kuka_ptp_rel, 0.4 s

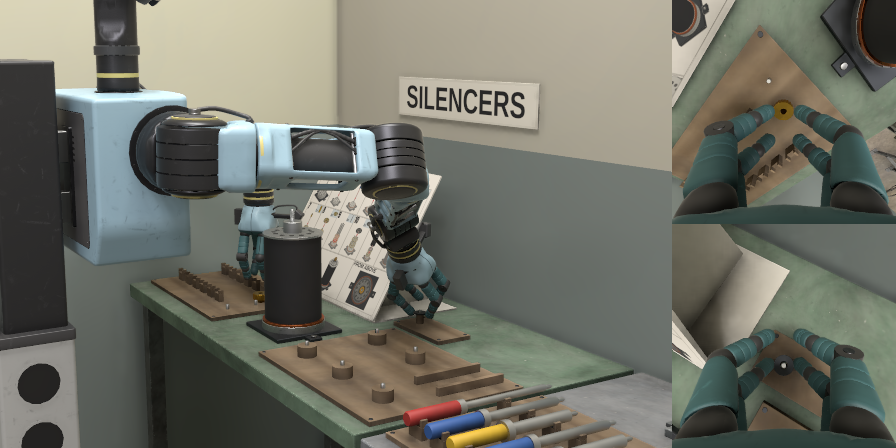R joints 88 15 -114 78 -115 39 -39, 610 8 35, 49 28 -82, 49 -87 0, 18, tips 19 -17 131, 19 18 131, -19 18 132, -19 -19 131. L joints 108 67 -124 117 88 -71 91, 414 285 62, 0 0 -100, -73 -68 0, 19, tips 19 18 131, 19 -18 131, -19 -18 131, -19 18 131. Torso joints 661. Base. Camera -391 -1379 502, 50 85 -18, 86 -51 0

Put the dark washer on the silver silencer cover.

R: PTP_REL {A1 0.03, A2 -0.05, A3 0.03, A4 0.00, A5 0.03, A6 0.06, A7 0.01}
R: GRIP(3.3)
R: SET_thumb({thumb_x 0.0, thumb_y 5.8, thumb_z 0.0})
R: SET_index({index_x 0.0, index_y -5.4, index_z 0.0})
R: SET_middle({middle_x 0.0, middle_y 4.4, middle_z -0.6})
R: SET_ring({ring_x 0.0, ring_y -2.8, ring_z 0.7})
L: GRIP(19.5)
